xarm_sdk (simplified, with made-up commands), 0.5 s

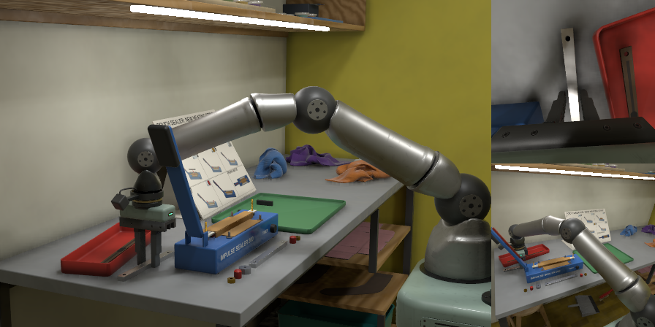R 633 326 15, 0 0 -100, 100 0 0, 24. Camera -116 1472 452, 41 -90 -17, -91 -42 1
arm.set_servo_cartesian([633.3, 325.5, 14.7, -179.8, 0.0, 90.0])
arm.set_gripper_position(186)

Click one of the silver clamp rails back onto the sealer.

arm.set_servo_cartesian([633.3, 325.5, 16.1, -179.9, 0.0, 90.0])
arm.set_gripper_position(0)
